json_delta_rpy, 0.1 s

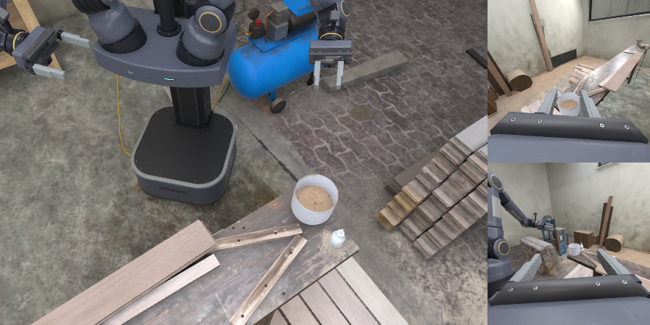R 436 -58 384, 5 100 -7, 100 -5 2, 110. L 316 566 323, 97 6 -25, 2 -98 -18, 44. Camera 1061 476 1013, -55 -9 -83, -20 98 3

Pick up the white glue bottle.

{"left": {"position": {"x": 18.2, "y": 12.3, "z": -9.6}, "rotation": {"roll": -1.5, "pitch": 2.5, "yaw": 2.5}}}
